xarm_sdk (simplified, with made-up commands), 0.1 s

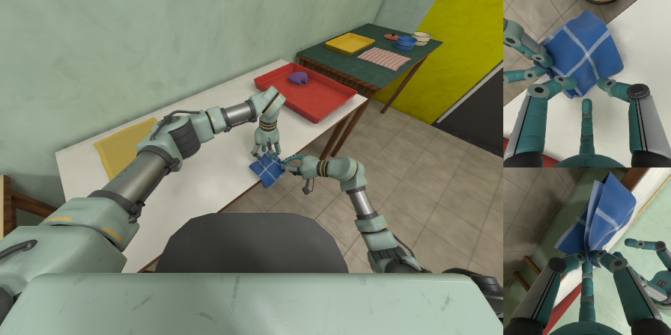R 514 -139 16, 46 71 -53, 29 44 85, 1, tips 0 -6 148, 7 7 149, -9 5 148. L 544 -55 54, 0 0 -100, -57 82 0, 37, tips 0 26 147, 23 -13 146, -23 -13 147. Base. Head 0 54. Camera 99 -2 588, 58 0 -82, 0 -100 0
right.set_servo_cartesian([513.7, -139.1, 16.3, 121.7, -0.1, 147.1])
right.set_gripper_position(8)
right.move_thumb(0.0, -5.7, 148.1)
right.move_index(7.3, 7.3, 149.0)
right.move_middle(-8.5, 5.3, 148.4)
left.set_servo_cartesian([544.2, -55.0, 54.5, 179.9, 0.0, -144.9])
left.set_gripper_position(221)
left.move_thumb(0.0, 26.4, 146.5)
left.move_index(23.2, -13.0, 146.2)
left.move_middle(-22.8, -13.4, 146.7)
base.move(0.0, 0.0, 0.0)
head.move(0.1, 54.4)

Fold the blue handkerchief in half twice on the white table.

right.set_servo_cartesian([513.5, -138.9, 16.3, 121.7, 0.0, 147.1])
right.set_gripper_position(16)
right.move_thumb(0.0, -8.7, 148.1)
right.move_index(5.3, 3.3, 147.0)
right.move_middle(-11.4, 6.4, 148.4)
left.set_servo_cartesian([544.2, -55.1, 54.3, 179.9, 0.0, -144.9])
left.set_gripper_position(220)
left.move_thumb(0.0, 26.7, 146.8)
left.move_index(23.1, -12.9, 146.1)
left.move_middle(-23.1, -13.1, 146.8)
